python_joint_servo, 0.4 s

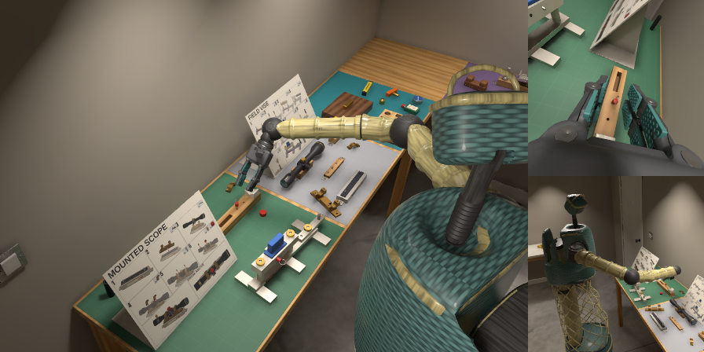R joints 77 35 88 72 131 65 89, 860 -67 158, -18 71 -68, 94 34 10, 35. Torso joints 831. Base. Camera -196 679 1347, 59 -46 -66, -61 -79 1
arm.servo_j([1.352, 0.608, 1.538, 1.249, 2.286, 1.132, 1.556])
arm.gripper.move(0.035)
torso.move(0.831)
base.move(0.000, 0.000, 0.000)

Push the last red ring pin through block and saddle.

arm.servo_j([1.368, 0.518, 1.498, 1.104, 2.293, 1.220, 1.606])
